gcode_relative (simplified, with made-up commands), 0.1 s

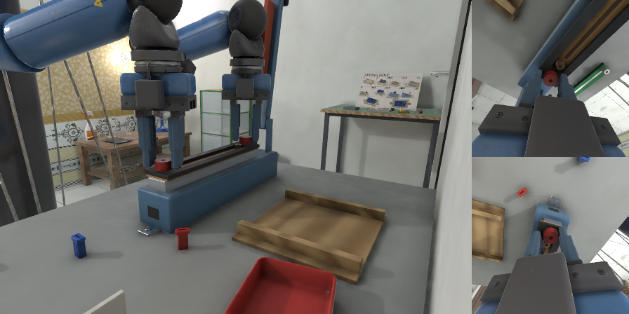R 403 -209 107, 0 0 -100, -99 -10 0, 32. L 490 4 108, 0 0 -100, -99 -10 0, 31. Base. Camera 601 -612 224, -20 95 -25, 98 21 1

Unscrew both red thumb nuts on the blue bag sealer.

T1 G91 G1 X-0.4 Y0.0 Z0.3 A0.0 B0.0 C0.4 S20.8
T2 G91 G1 X-0.4 Y0.0 Z-0.1 A0.0 B0.0 C0.0 S20.5
